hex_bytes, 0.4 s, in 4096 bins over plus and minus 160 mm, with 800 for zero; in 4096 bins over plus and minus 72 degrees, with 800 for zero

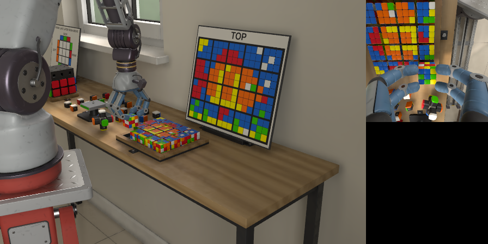R -175 427 1229, 0 100 0, -75 0 -66, 29, tips 19 -22 130, 18 23 130, -18 22 130, -18 -22 130. Base. Camera 1286, -1 34 94, 100 2 0

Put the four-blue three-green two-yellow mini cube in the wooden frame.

8047F884B8037FD7F5E3A800800800800800800800800800800800800800800800
